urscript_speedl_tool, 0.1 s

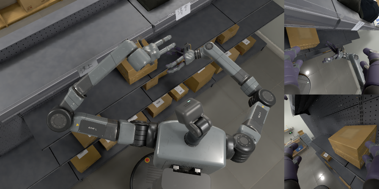R 177 1315 888, -97 25 -4, 6 36 93, 151, tips 22 -104 166, 22 104 165, -22 104 165, -22 -104 166. L 85 1053 770, 33 65 69, 80 -57 16, 151, tips 22 100 168, 22 -100 169, -22 -100 169, -22 100 169. Camera 1919, 1 90 43, 100 -1 0

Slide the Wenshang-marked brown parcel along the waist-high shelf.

speedl(in_tool([-0.080, 0.029, 0.029, 0.00, 0.00, 0.00]), a=5) # right
rq_move(0) # right
set_thumb([0.000, 0.000, 0.000]) # right
set_index([0.000, 0.000, 0.000]) # right
set_middle([0.000, 0.000, 0.000]) # right
set_ring([0.000, 0.000, 0.000]) # right
speedl(in_tool([-0.040, -0.045, 0.054, 0.00, 0.00, 0.00]), a=5) # left
rq_move(0) # left
set_thumb([0.000, 0.000, 0.000]) # left
set_index([0.000, 0.000, 0.000]) # left
set_middle([0.000, 0.000, 0.000]) # left
set_ring([0.000, 0.000, 0.000]) # left
